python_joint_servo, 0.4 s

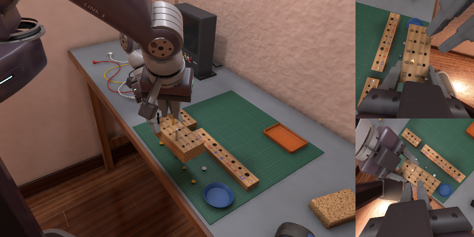R joints -42 46 33 49 28 45 -81, 416 238 199, -10 36 -93, 97 26 -1, 15. L joints 37 32 47 105 -62 -37 -6, 385 282 119, 50 -30 -81, -51 -86 0, 59. Torso joints 870. Camera 617 -199 549, -31 73 -61, 92 39 1
right.servo_j([-0.740, 0.804, 0.584, 0.850, 0.493, 0.786, -1.420])
right.gripper.move(0.015)
left.servo_j([0.638, 0.559, 0.817, 1.833, -1.086, -0.651, -0.104])
left.gripper.move(0.059)
torso.move(0.870)

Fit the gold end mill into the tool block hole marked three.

right.servo_j([-0.785, 0.927, 0.541, 0.771, 0.489, 0.770, -1.375])
left.servo_j([0.641, 0.558, 0.817, 1.834, -1.088, -0.655, -0.105])
left.gripper.move(0.049)
